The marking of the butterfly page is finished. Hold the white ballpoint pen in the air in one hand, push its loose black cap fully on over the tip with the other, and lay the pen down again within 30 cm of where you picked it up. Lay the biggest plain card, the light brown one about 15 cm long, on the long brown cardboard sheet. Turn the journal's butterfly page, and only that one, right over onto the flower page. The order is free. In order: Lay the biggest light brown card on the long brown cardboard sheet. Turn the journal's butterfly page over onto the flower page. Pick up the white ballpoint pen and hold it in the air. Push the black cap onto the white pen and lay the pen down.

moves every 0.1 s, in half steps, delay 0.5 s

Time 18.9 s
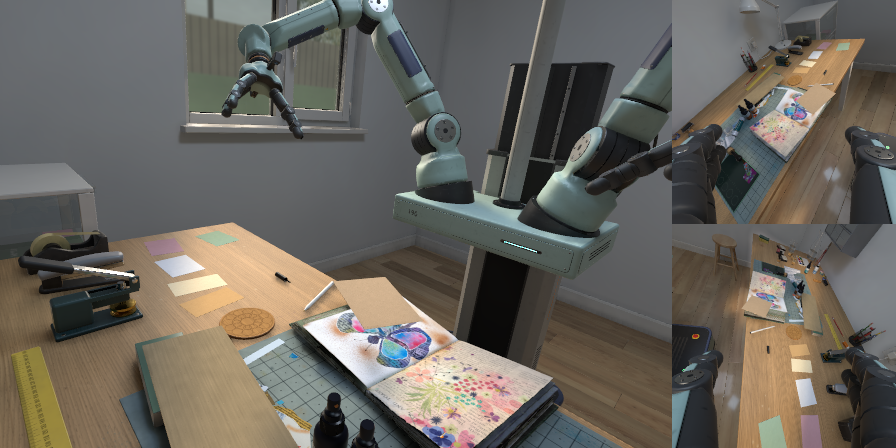C518 R461515485522566429420471448152t500408677i515590678m485590678e523437562 L603519375421562498515523596153t500592677i515409678m485409678e681424445

hold
R502500498t500504500i500497500m500497500 L498500500t500496500i500504500m500504500
R505502497502500500500t500507500i500493500m500493500 L496502497502500498500t500493500i500508500m500508500
R507506493504498503500t500510500i500490500m500490500 L493504495507498497500t500490500i500510500m500510500
R512512488505498505500t500510500i500489500m500489500 L489506492509496497500t500489500i500510500m500510500
R519516483509496507500t500509500i500490500m500490500 L483510491511496496500t500490500i500510500m500510500
R526518478511496508500t500507500i500489500m500489500 L479514489515494494500t500492500i500511500m500511500
R529524472513494510500t500506499i500490499m500490499 L474516484517492493500t500494500i500511500m500511500
R533528469514494512500t500506499i500490499m500490499 L469518481520492489500t500495500i500511500m500511500
R535530467514492512500t500507500i500490500m500490500 L463520480520490487500t500494500i500511500m500511500
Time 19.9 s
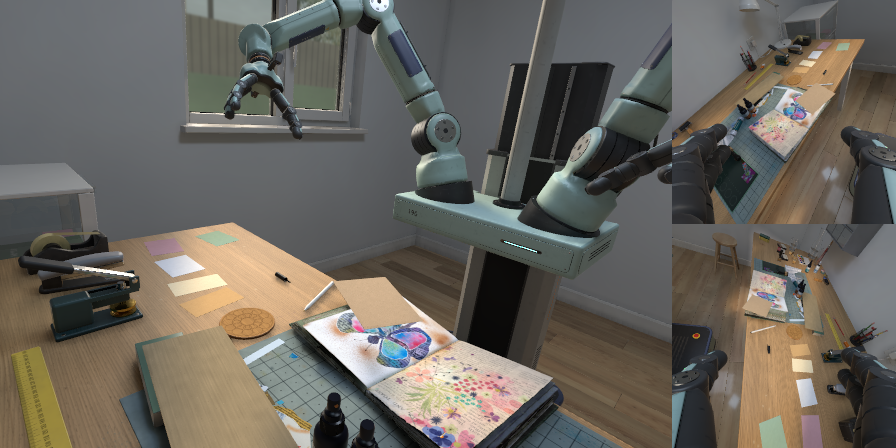C518 R462515484522567430420471447146t500415677i515583679m485583679e524437562 L602520374422563499515521597146t500585677i515417678m485417678e680425443

R537532467512492514500t500507500i500489500m500489500 L463524480520488487500t500493500i500511500m500511500
R537532467512492514500t500508500i500488500m500488500 L461524480521488485500t500492500i500511500m500511500
R537530467510492516500t500509500i500488500m500488500 L459524479519488485500t500492500i500511500m500511500
R537530467508490515500t500509500i500488500m500488500 L457522479515486482500t500491500i500512500m500512500
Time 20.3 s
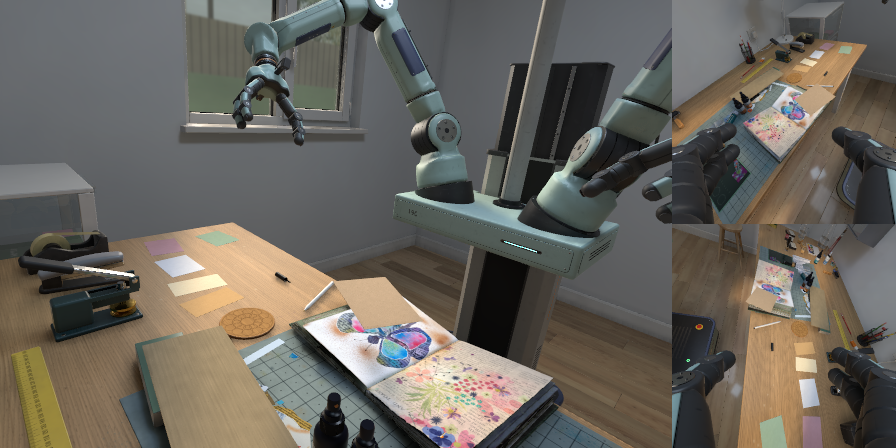C518 R466520480520573435424470442122t500425677i515570678m485570678e526435561 L598522372425566502512510599122t500574677i515430678m485430678e678426437

R537532467508490515500t500509500i500488500m500488500 L456522481513486482500t500491500i500512500m500512500
R537532467505490517500t500509500i500488500m500488500 L454522481513484482500t500491500i500512500m500512500
R537532467503488517500t500509500i500488500m500488500 L452524480511484479500t500491500i500512500m500512500
R537532467502488516500t500509500i500488500m500488500 L452522480507484479500t500491500i500512500m500512500
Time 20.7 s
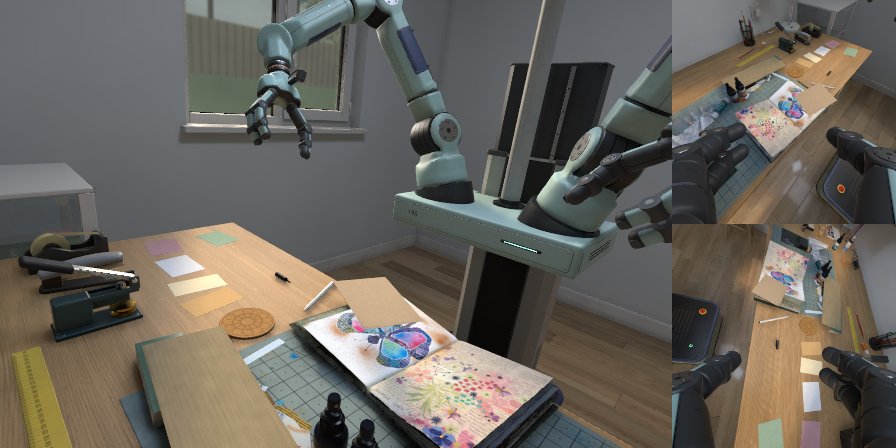C518 R474527473516581444431469435101t500434677i515557678m485557678e529433558 L590527368431572508504493600101t500566677i515443678m485443678e674428427

R537534469500490516500t500510500i500488500m500488500 L450520482505484481500t500490500i500512500m500512500
R537532469497490518500t500511500i500488500m500488500 L450518482503482480500t500490500i500506500m500506500
R537532467495488517500t500511500i500495500m500495500 L450518482501482480500t500489500i500505500m500505500
R537532469493488517500t500512500i500495500m500495500 L448516484499482482500t500489500
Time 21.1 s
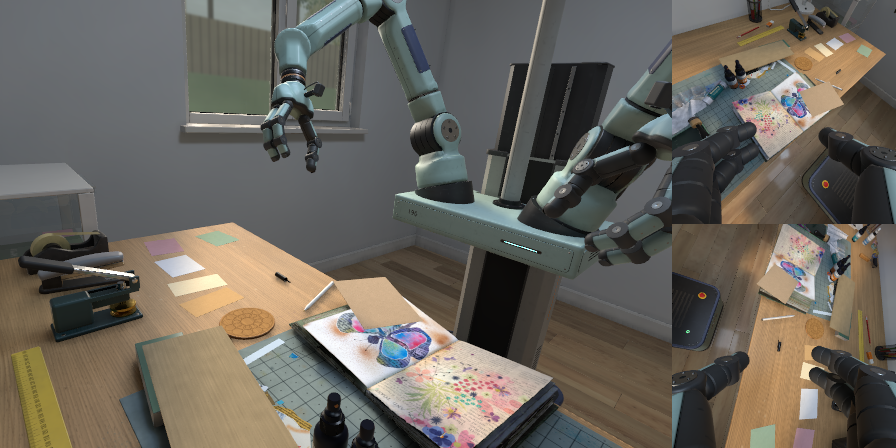C518 R482534466510585449440464429077t500444677i515543678m485543678e531432556 L581533363441580510492482598077t500556677i515457678m485457678e667431418

R537532469494488515500t500512500i500497500m500497500 L448514484495482481500t500488500
R539532470492488515500t500512500 L448510484493482483500t500496499i500504499m500504499
R539534470490486515500t500503499i500496499m500496499 L446508486490484484500t500489496i500510497m500510497
R537534471488486514500t500510496i500490497m500490497 L446508486488484486500t500497500i500501500m500501500
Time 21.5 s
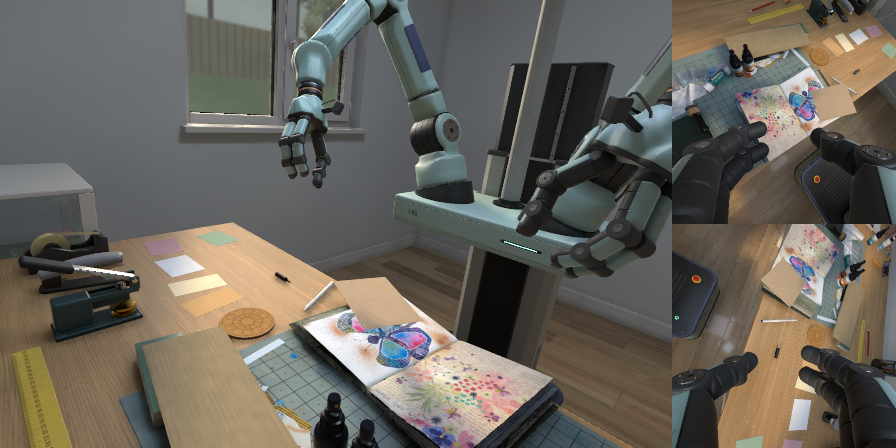C518 R490541459504586449451457424051t500456677i515529678m485529678e531431554 L571537359452588508478480595053t500544677i515470678m485470678e657434411

R535534471486488514500t500502500i500499500m500499500 L445504487488484488500t500493498i500503499m500503499
R535536471484488514500t500505500i500498500m500498500 L445500489485484492500t500502501i500495501m500495501
R537536469482488511500t500510498i500494499m500494499 L445498489483484493500t500502501
R537534469480486511500t500499501i500503501m500503501 L445498491481484493500i500496501m500496501
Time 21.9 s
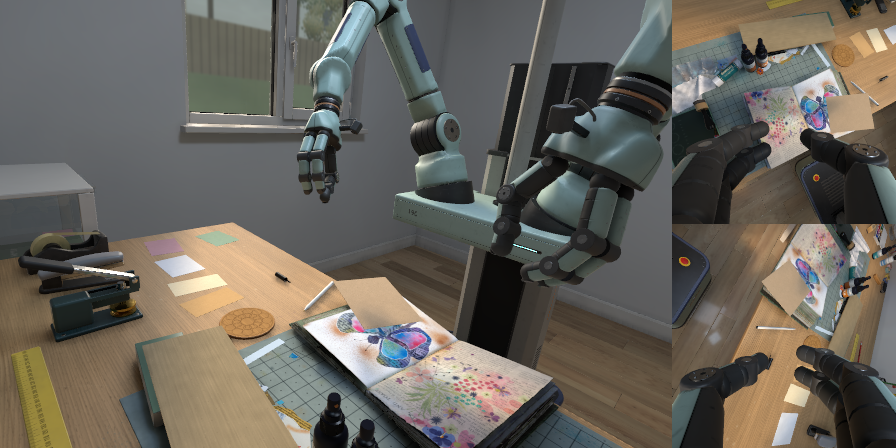C518 R498548452499584445463448423032t500470677i515525678m485525678e529432551 L560541355464593500464486592038t500532677i515472678m485472678e644437408

R535532469478486511500e424568506 L446496494481486495500t500501501
R535534471476488508500e425574501 L450494496482488497500
R535534473477488507500e426580497 L456490497484490500500
R530532476481490505500e436576494 L464494498486492500500
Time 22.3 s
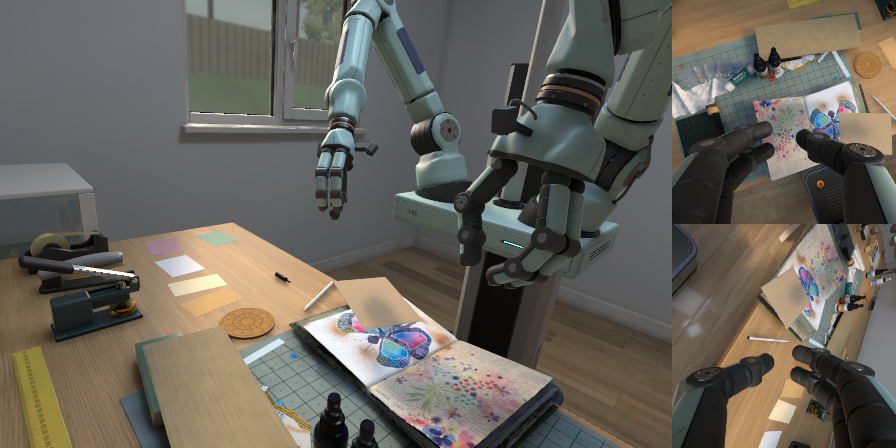C518 R505555446496578437477438425022t500476676i515520677m485520677e521437550 L549542352473596489452497588028t500526675i515476677m485476677e631438410

R523532483487494504500e449566492 L472496498490494500500
R518530487491496503500e461556488 L482496497492496501500
R514530490494498501500e470546487 L488496498
R509530495 L494500501498498500500
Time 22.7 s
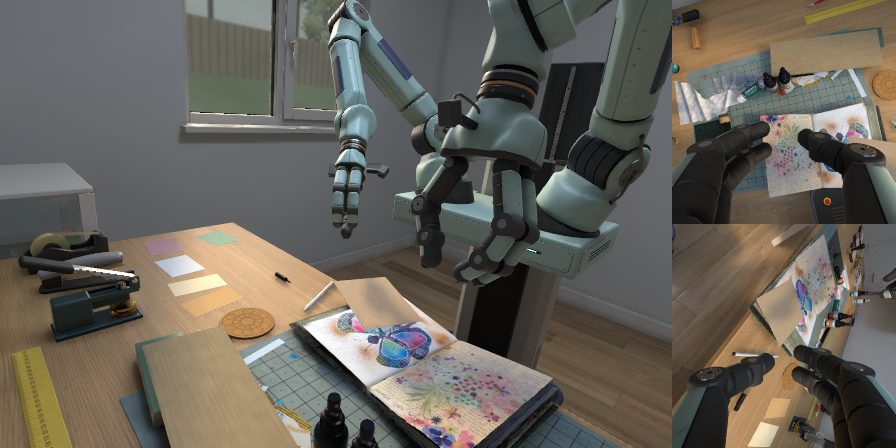C518 R513562439497567426489426434024t500476676i515522678m485522678e505451550 L538541350479594474444510582034t500529677i515473678m485473678e619440415

R509530497498498500500 L498500500
R509528495
R507528497
R505528497
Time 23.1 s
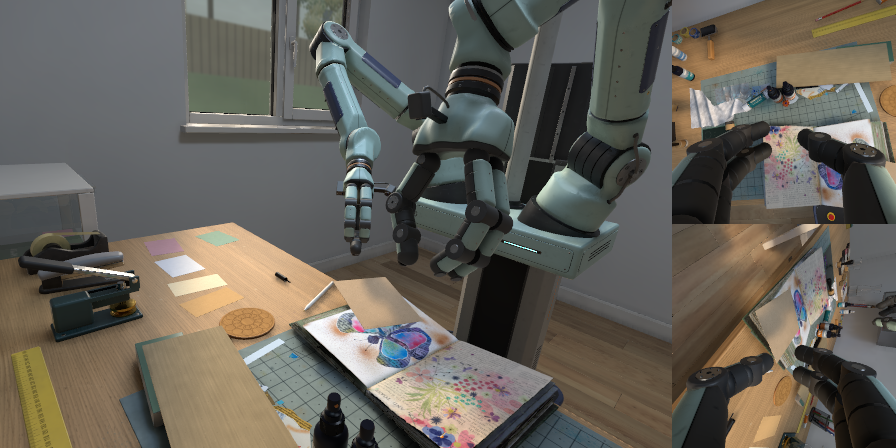C518 R518569434499559419495419441026t500475677i515523678m485523678e494465548 L531539349480592466440516578034t500529677i515473678m485473678e612440419

R507526497
R507520497
R504514499
hold
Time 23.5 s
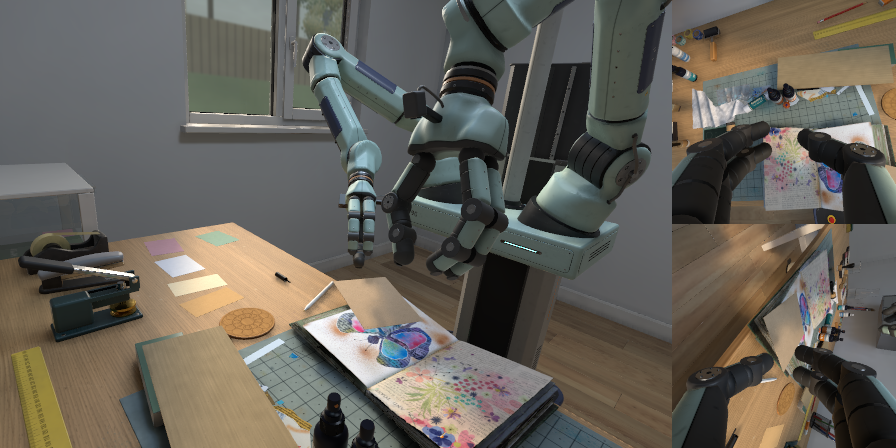C518 R520575433500557418495418443026t500475677i515523678m485523678e490473546 L530539349481591465439517577034t500529677i515473678m485473678e611441420

R500502500
hold
hold
R507506497
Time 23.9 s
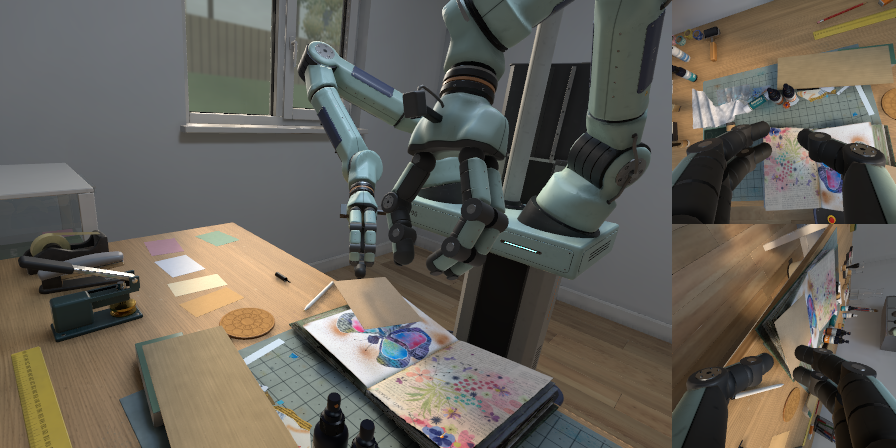C518 R521580433500557418495418443026t500475677i515523678m485523678e487478543 L530539349481591465439517577034t500529677i515473678m485473678e611440420

R515512492
R523514485500502500500
R521512479 L500500500
R520508475
R514502472
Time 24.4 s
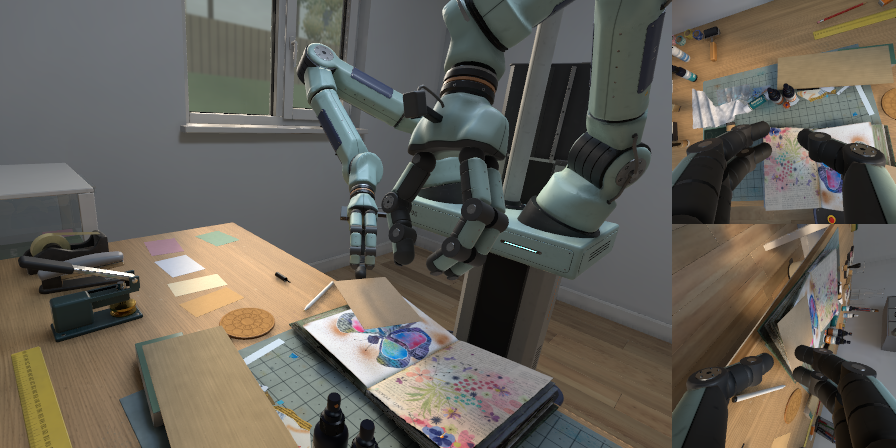C518 R521581432500557418495418443026t500475677i515523678m485523678e487479542 L530539349481591465439517577034t500529677i515473678m485473678e611440420

R512500474
R509500479t500502500i500498500m500498500
R506500489t500505500i500495500m500495500
hold
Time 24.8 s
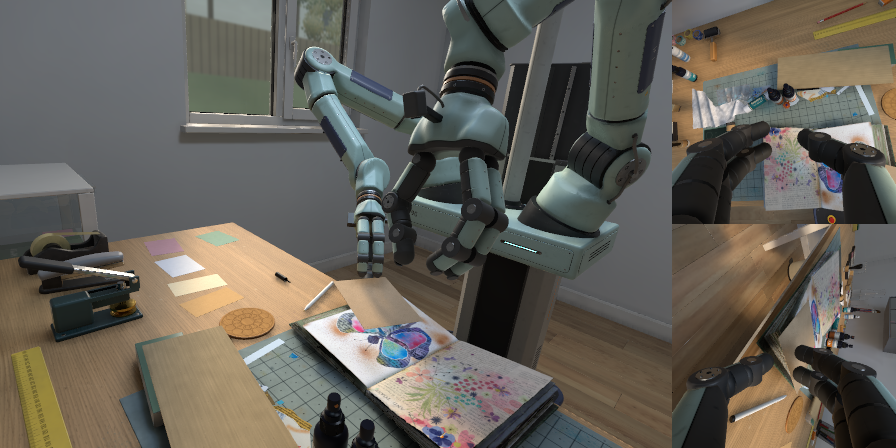C518 R526584429499557418495418443026t500475677i515523678m485523678e486482536 L530539349481591465439517577034t500529677i515473678m485473678e611440420

Rt500505500i500495500m500495500
Rt500505500i500495500m500495500
Rt500505500i500495500m500495500
Rt500505500i500495500m500495500
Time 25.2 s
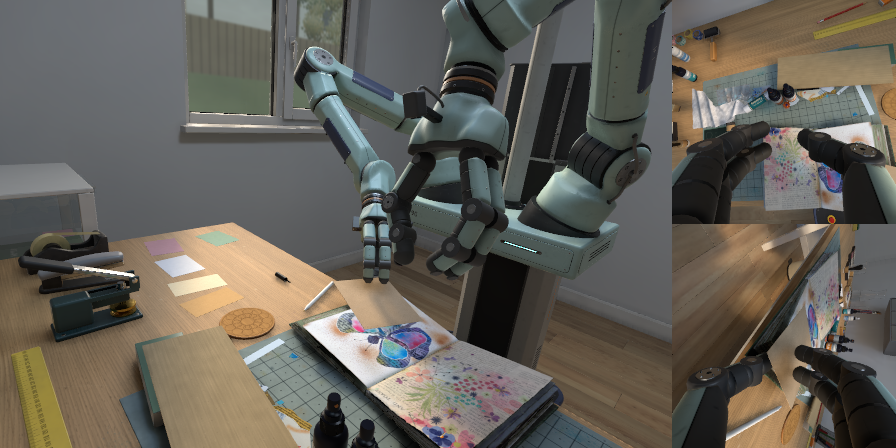C518 R528584424499557418495418443024t500476677i515522678m485522678e486483529 L530539349481591465439517577034t500529677i515473678m485473678e611440420

Rt500505500i500495500m500495500
Rt500505500i500495500m500495500
Rt500501500i500495500m500498500
Rt500501499i500499499m500498499
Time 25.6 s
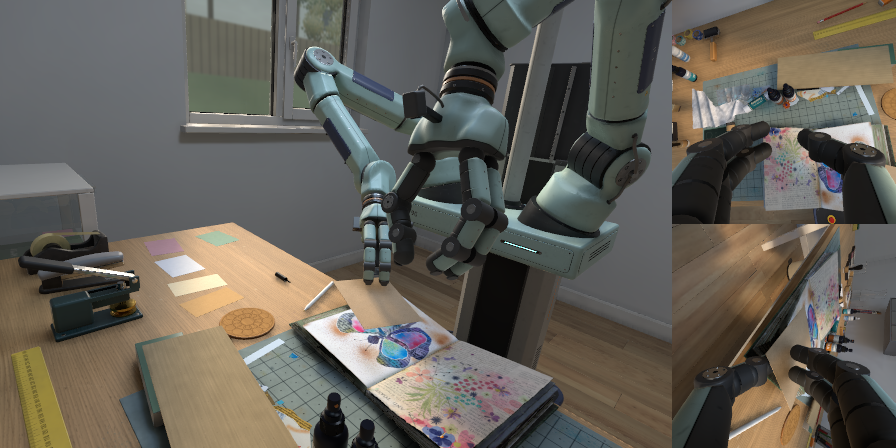C518 R528584424499557418495418443012t500482677i515516678m485516678e486483529 L530539349481591465439517577034t500529677i515473678m485473678e611440420

Rt500504498i500498499m500496498
Rt500508497i500497498m500494497
Rt500509496i500496498m500493497
R500498500t500508497
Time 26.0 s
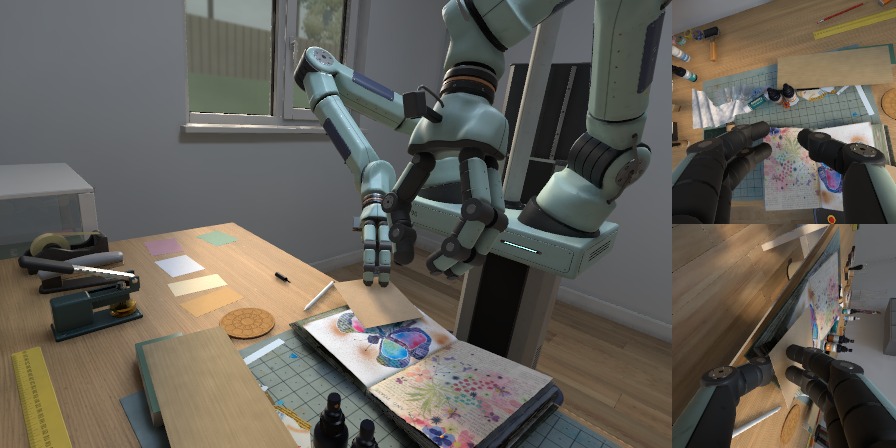C518 R528584424499557418495418443003t500487677i515511678m485513679e486483529 L530539349481591465439517577034t500529677i515473678m485473678e611440420

R500488502i500496498m500492497
R497474504
R495452507i500495498e519450523
R493434509e527432533
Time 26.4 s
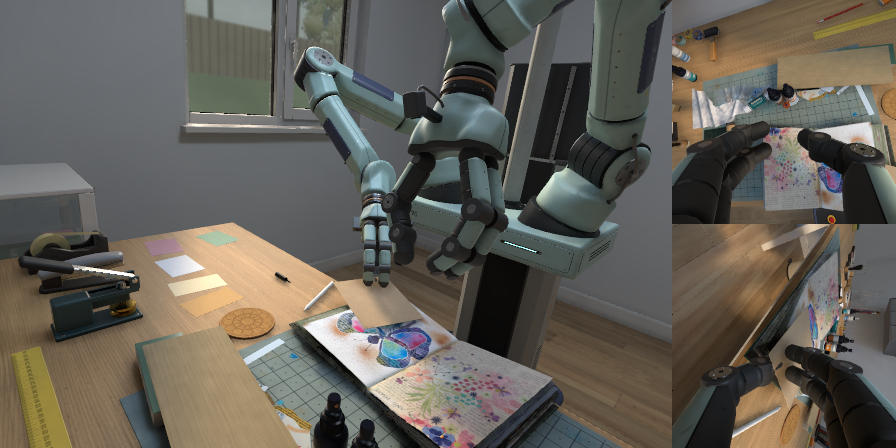C518 R528584424499557418495418443001t500488676i515510678m485512678e486483529 L530539349481591465439517577034t500529677i515473678m485473678e611440420

R490426511e537422538
R489424508e542422541
R484428500e543430539
R474436488502498500500e538444530
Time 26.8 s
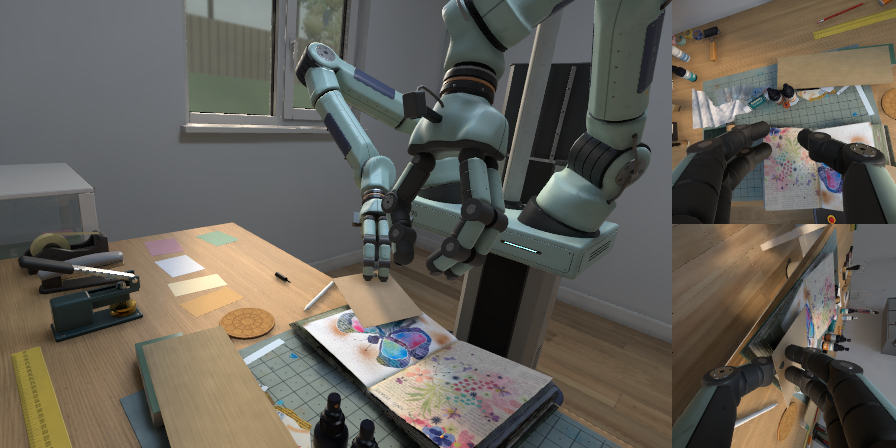C518 R528580424499557418495418443000t500489676i515510677m485511678e487480530 L530539349481591465439517577034t500529677i515473678m485473678e611440420

R457452465502496500500
R440466442502494502500
R426478426502492502500
R420484417502492500500
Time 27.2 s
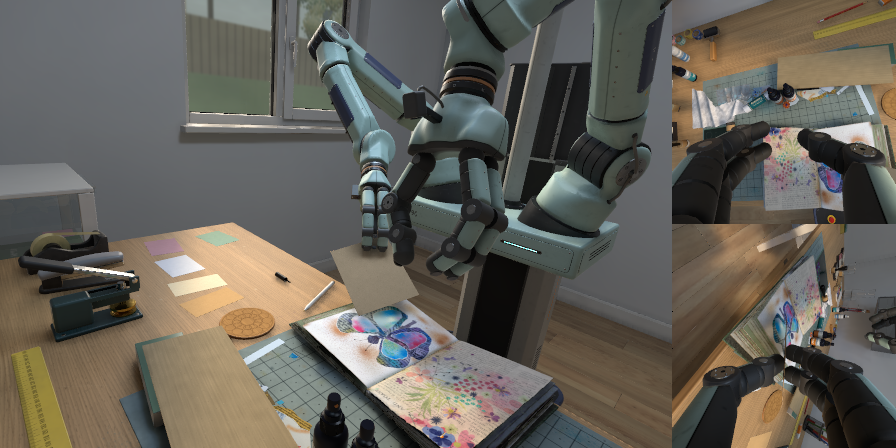C518 R525565426499557418495418443000t500490675i515510677m485510678e495465538 L530540349481592465439517577034t500529677i515473678m485473678e611440420

R420488413500492500500
R423494409500492502500
R427498408502494502500
R432500406502494502500
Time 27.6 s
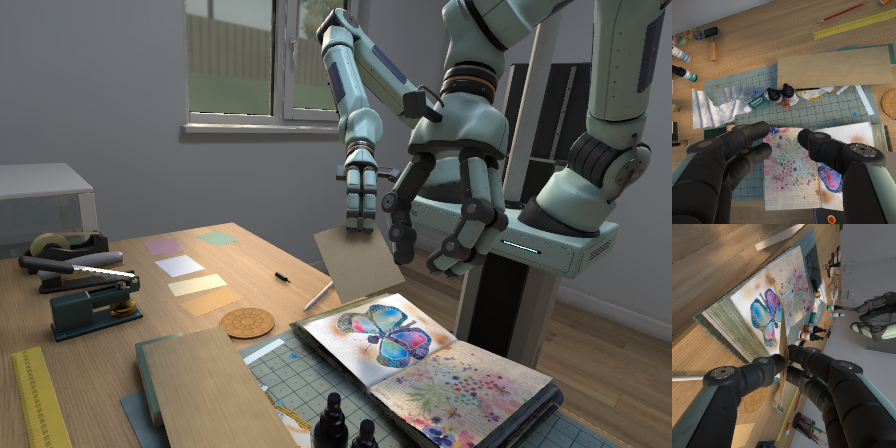C518 R515555417501558419497419442000t500490675i515510677m485510677e500457540 L530539349481591465439517577034t500529677i515473678m485473678e611440420

R438504405502494502500
R441508408502494502500
R447510413500496502500
R452510418500496502500
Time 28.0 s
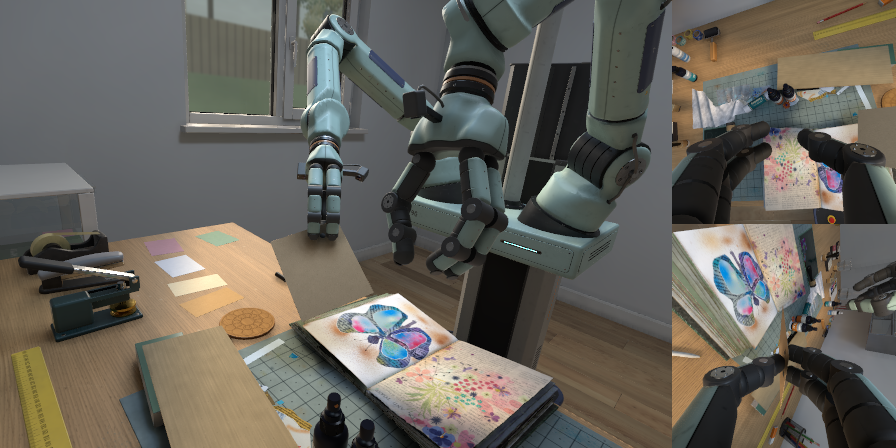C518 R499553398506559420501419441000t500490675i515510677m485510677e497463531 L530539349480591465439517577034t500529677i515473678m485473678e611440420

R455510422500496502500
R460508429500496502500
R463510436500498502500
R470508447500498502500
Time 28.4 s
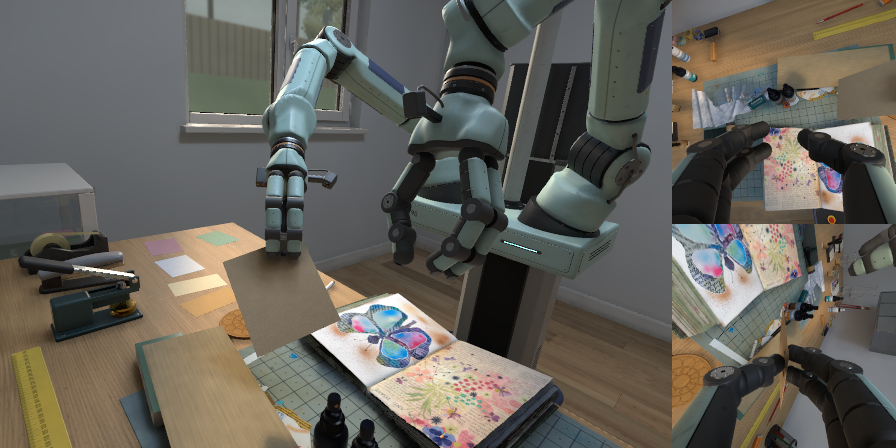C518 R486555379510561421505421439000t500490675i515510677m485510677e496473514 L530539349480591465439517577034t500529677i515473678m485473678e611440420

R478504460
R484502473500500502500
hold
hold
